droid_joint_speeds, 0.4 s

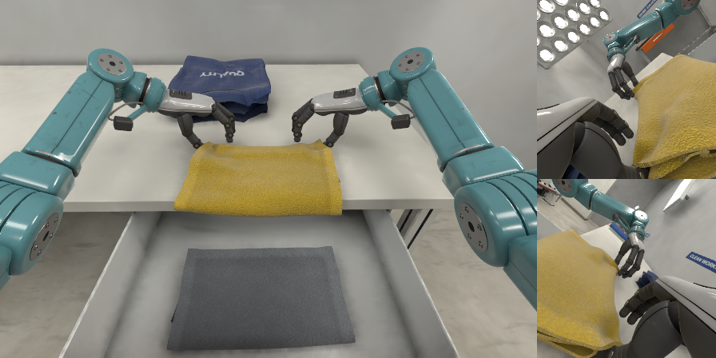R joints 96 8 -22 35 75 -83 -64, 748 -93 825, 8 31 -95, 23 92 33, 44, tips 16 17 125, 21 75 126, 4 75 125. L joints 95 13 -28 41 83 -82 -62, 745 116 825, 9 -31 -95, -26 91 -33, 43, tips 15 -17 124, 21 -75 125, 4 -75 125. Torso joints 80. Base. Head 0 41. Camera 266 0 1134, 75 0 -66, 0 -100 0

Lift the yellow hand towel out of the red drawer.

[0.01, -0.02, -0.01, -0.01, -0.01, 0.01, 0.01, 0.56, -0.002, 0.002, 0.001, 0.000, 0.000, 0.000, 0.000, 0.000, 0.000, 0.01, -0.02, 0.00, -0.02, -0.01, 0.01, 0.00, 0.56, 0.000, -0.003, 0.000, 0.000, 0.000, 0.000, 0.000, 0.000, 0.000, 0.000, 0.000, 0.000, 0.000, 0.00, 0.00]
